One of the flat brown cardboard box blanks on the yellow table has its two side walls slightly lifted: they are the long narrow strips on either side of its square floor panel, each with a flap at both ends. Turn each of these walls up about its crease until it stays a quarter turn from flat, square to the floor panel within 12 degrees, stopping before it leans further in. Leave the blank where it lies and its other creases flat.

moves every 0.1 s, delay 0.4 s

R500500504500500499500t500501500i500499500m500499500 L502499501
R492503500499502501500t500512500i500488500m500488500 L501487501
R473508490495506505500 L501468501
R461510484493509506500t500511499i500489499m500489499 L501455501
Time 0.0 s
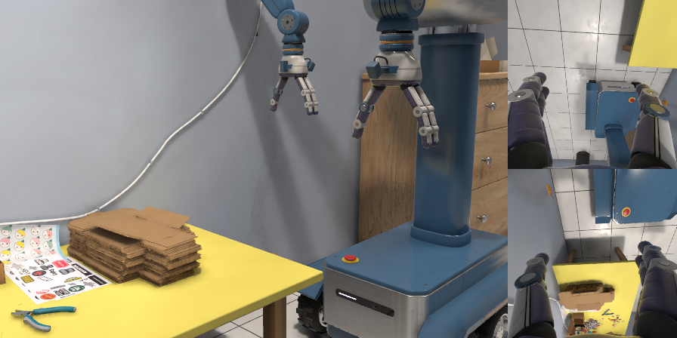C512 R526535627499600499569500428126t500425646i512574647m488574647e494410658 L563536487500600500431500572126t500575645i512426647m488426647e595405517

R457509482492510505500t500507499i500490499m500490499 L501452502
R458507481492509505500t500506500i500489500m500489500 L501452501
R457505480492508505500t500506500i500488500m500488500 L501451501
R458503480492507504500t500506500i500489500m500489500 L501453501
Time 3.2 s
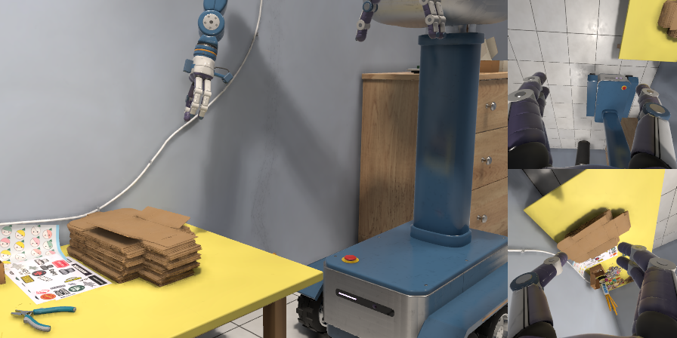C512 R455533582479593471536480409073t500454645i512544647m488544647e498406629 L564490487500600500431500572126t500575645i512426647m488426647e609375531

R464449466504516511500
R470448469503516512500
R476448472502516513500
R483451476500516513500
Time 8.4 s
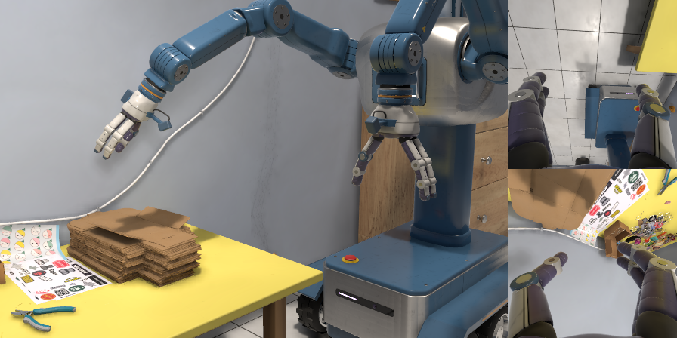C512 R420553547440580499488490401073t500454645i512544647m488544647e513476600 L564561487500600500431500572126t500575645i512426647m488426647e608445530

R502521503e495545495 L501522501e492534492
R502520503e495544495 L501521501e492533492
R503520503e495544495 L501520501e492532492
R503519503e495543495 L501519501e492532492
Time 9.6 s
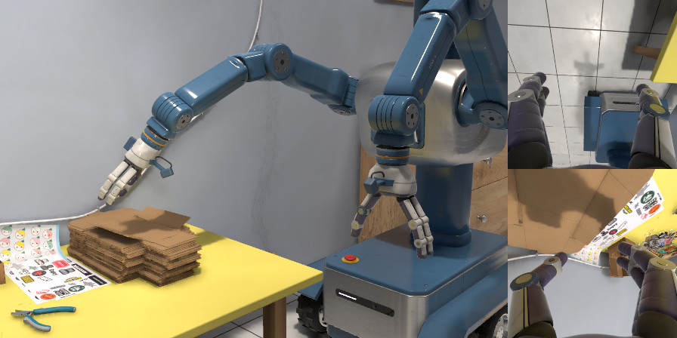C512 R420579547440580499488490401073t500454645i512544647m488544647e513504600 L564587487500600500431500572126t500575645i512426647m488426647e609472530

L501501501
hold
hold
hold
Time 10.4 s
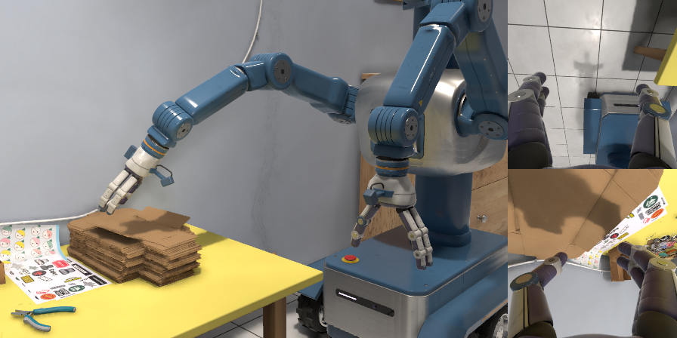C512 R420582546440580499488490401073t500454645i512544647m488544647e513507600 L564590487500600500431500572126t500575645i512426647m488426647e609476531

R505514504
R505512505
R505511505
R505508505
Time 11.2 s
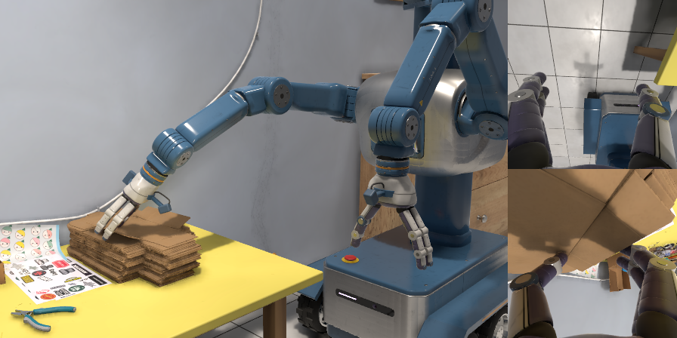C512 R418596542436577501488491401073t500455645i512544647m488544647e512523596 L564590487500600500431500572126t500575645i512426647m488426647e609476531

R504505507489490489500t500498501
R504505507489489490500
R505505507490488489500
R505506507491487489500
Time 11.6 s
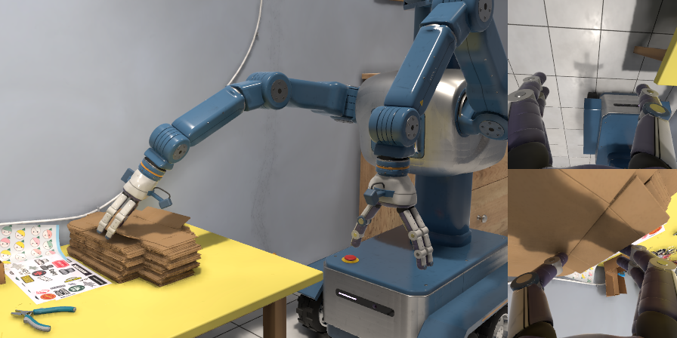C512 R419595543446583490497486401072t500455645i512545647m488544647e510518600 L564590487500600500431500572126t500575645i512426647m488426647e609476530

R505506506493486490500t500496500
R506507506494485491500
R508507505496484493500
R509507506497483496500t500495501
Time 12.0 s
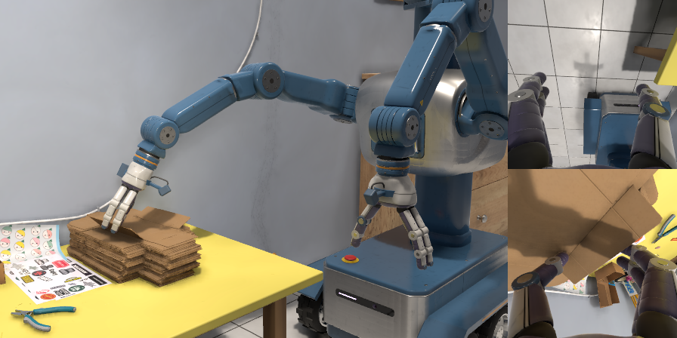C512 R420593544461588472511474404072t500456646i512545647m488544647e506514607 L564590487500600500431500572126t500575645i512426647m488426647e609476530

R509508505498486498500t500494501
R508508505498490499500t500494501
Rt500493501
R505508504498498498500
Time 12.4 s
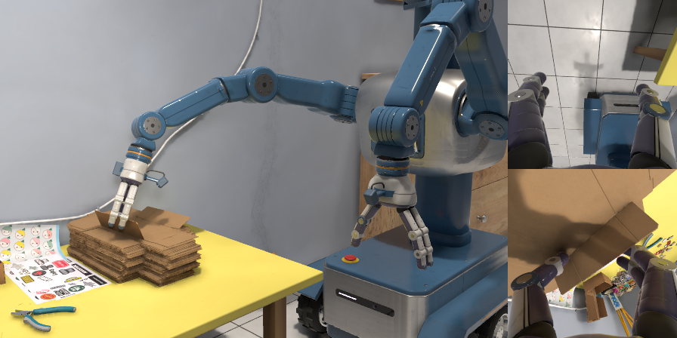C512 R421593545476589462530470409072t500456645i512545647m488544647e503517610 L564590487500600500431500572126t500575645i512426647m488426647e609476530

R505508503499499498500t500492501
Rt500492500
hold
R504506503t500492500
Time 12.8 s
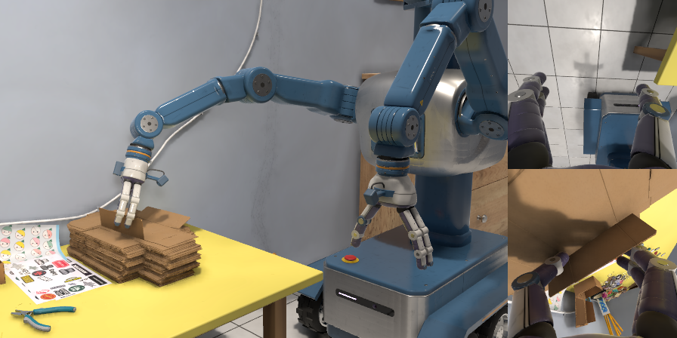C512 R422593545479589459538469413072t500456646i512545647m488544647e502517611 L564590487500600500431500572126t500575645i512426647m488426647e609476530

R504495503500502498500
R504482503501505498500t500491500
R506475504503510499500t500495500
R510475506506513499500t500503500
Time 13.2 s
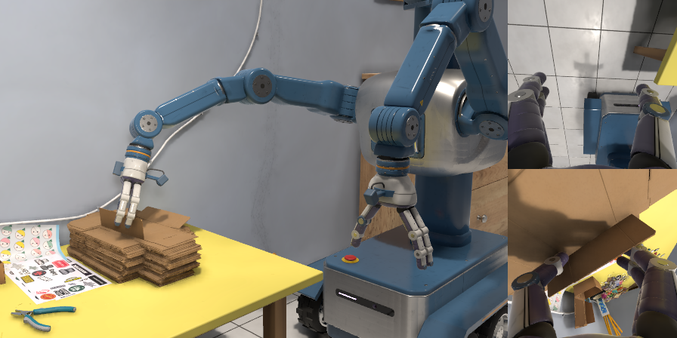C512 R422593545479589460538469413072t500455646i512545647m488544647e502518611 L564590487500600500431500572126t500575645i512426647m488426647e609476531

R514484508507514498500t500506500
R517490511508515498500
R519493514508514499500
R520495515508514499500
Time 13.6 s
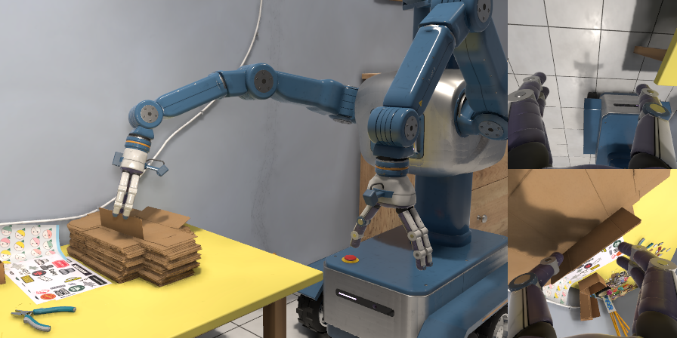C512 R423585546477592467526474407080t500448646i512545647m488544647e504512610 L564590487500600500431500572126t500575645i512426647m488426647e609476531

R522498516508514499500
R523500517508515498500
R523502517508514498500
R523504517507513498500
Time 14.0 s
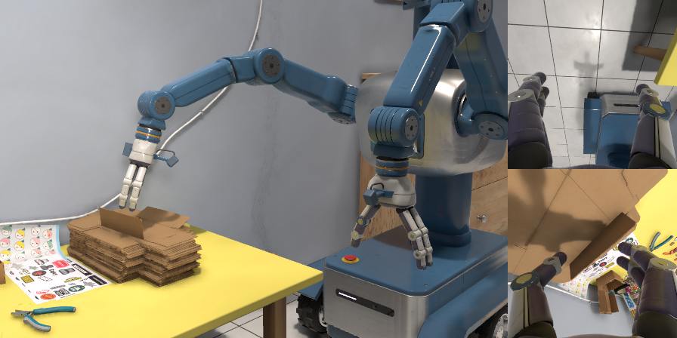C512 R430582550473595483505484401075t500453646i512545647m488544647e509502609 L564590487500600500431500572126t500575645i512426647m488426647e609476531

R524506517506511499500
R523507516505508499500
R517509513503505499500
R512509509
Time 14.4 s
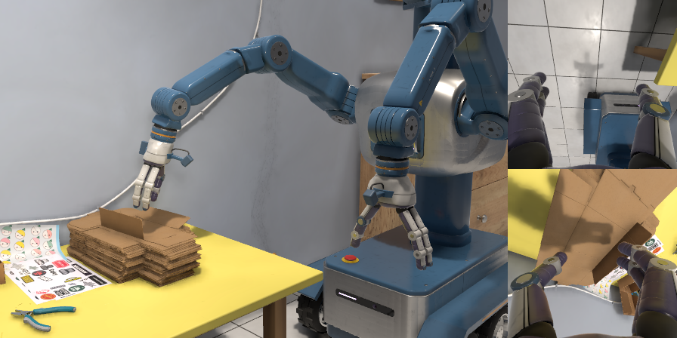C512 R439583558474596499485495401075t500453646i512545647m488544647e514495609 L564590487500600500431500572126t500575645i512426647m488426647e609476531

R507506505
hold
hold
hold
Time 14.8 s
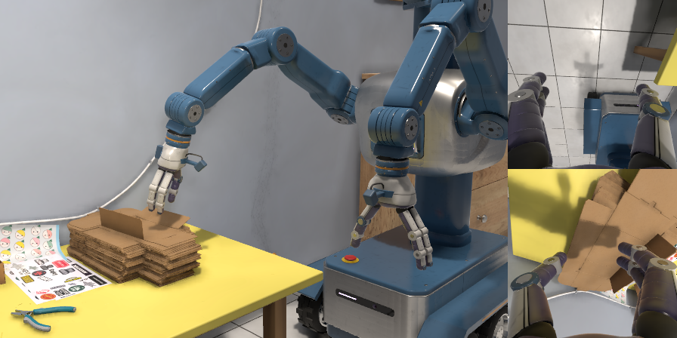C512 R446587563475597506476500403075t500453646i512545647m488544647e516491609 L564590487500600500431500572126t500575645i512426647m488426647e609476531

R501499501
hold
hold
hold
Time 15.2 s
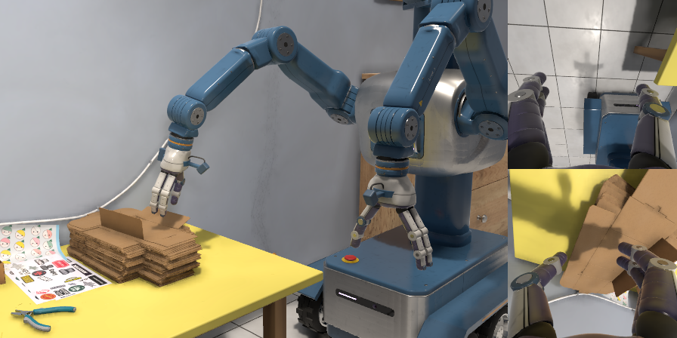C512 R446588563475597506477500403075t500453646i512545647m488544647e516491609 L564590487500600500431500572126t500575645i512426647m488426647e609476531

hold
R501499501
hold
hold
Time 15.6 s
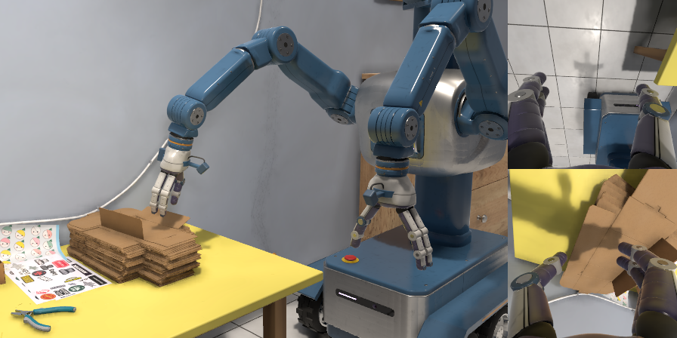C512 R446588563475597506477500403075t500453646i512545647m488544647e516491609 L564590487500600500431500572126t500575645i512426647m488426647e609476531

R500510501499497500500
R500520501498494501500
R500521501498495501500
R500514500
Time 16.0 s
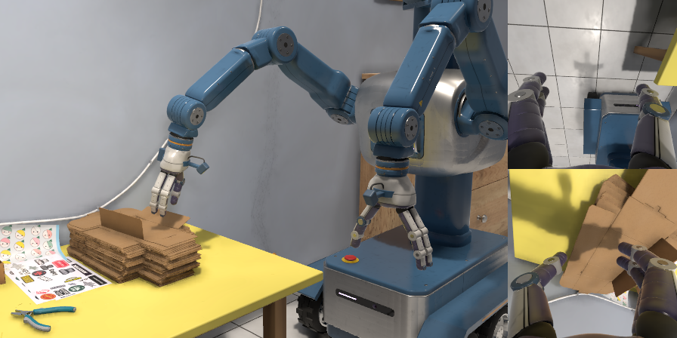C512 R446588563475597506477500403075t500453646i512545647m488544647e516491609 L564590487500600500431500572126t500575645i512426647m488426647e609476531

R500509500500500500500
R500507501
R499507501502497500500
R498506501504493499500i500502501
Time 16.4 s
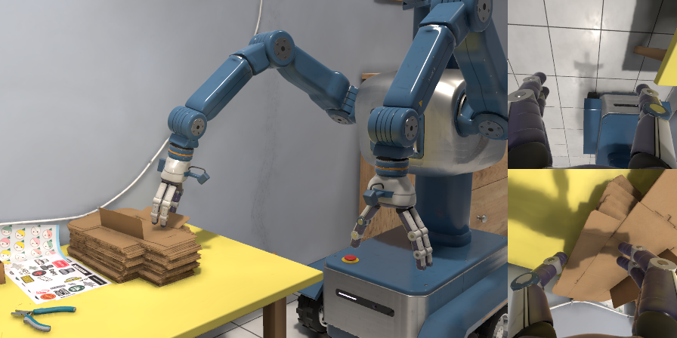C512 R446596563474597502483497402074t500453646i512545646m488544647e514494608 L564590487500600500431500572126t500575645i512426647m488426647e609476531

R497504500509490499500
R497502500513490499500t500501500i500503502
R497501499515489499500i500504502
R497502499514487500500
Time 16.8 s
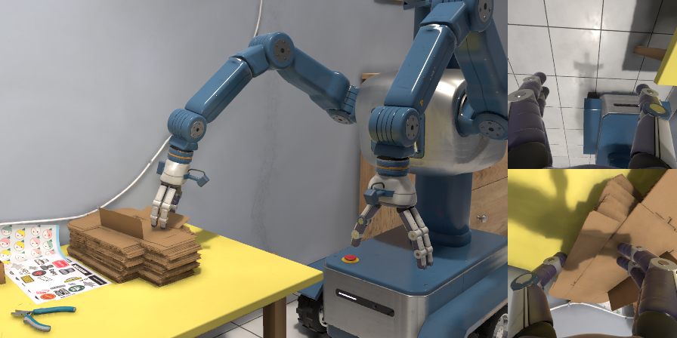C512 R445596562474597501488498401074t500453646i512543645m488544647e514496608 L564590487500600500431500572126t500575645i512426647m488426647e609476530

R496503499512485500500i500504502
R496504499510484501500
R496505499507484501500i500505502
R496506500504484501500
